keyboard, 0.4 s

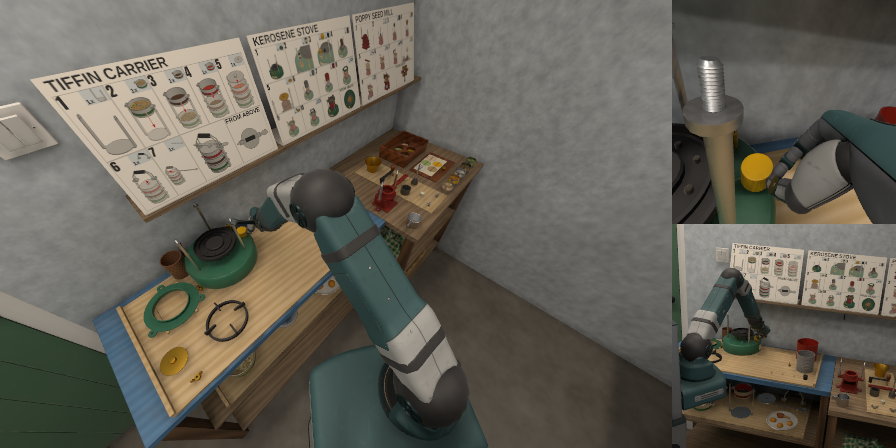R -316 670 562, -51 86 -6, -11 0 99, 0, tips 17 40 121, 17 52 121, 6 45 62. Base. Camera 773, 0 75 66, 100 0 0

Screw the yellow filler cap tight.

> z19 thumb -1 -21 3 index -2 22 4 middle 0 -1 6
